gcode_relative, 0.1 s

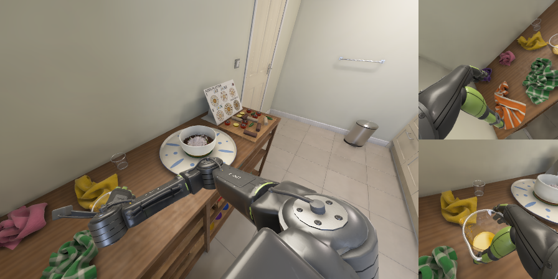R 503 54 113, 38 38 -84, 78 -62 8, 96, tips 15 -6 124, 21 115 119, 3 106 126, -13 102 124, -28 101 104. L 292 441 467, 0 0 -100, -100 0 0, 96, tips 15 12 123, 21 -106 124, 4 -106 125, -13 -107 122, -28 -104 102. Base. Head -40 37. Camera 89 -53 613, 61 -51 -60, -64 -77 0

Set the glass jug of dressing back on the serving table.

T1 G91 G1 X0.6 Y0.4 Z-6.2 A0.0 B0.0 C0.0 S87.1
T2 G91 G1 X-0.2 Y-0.3 Z0.1
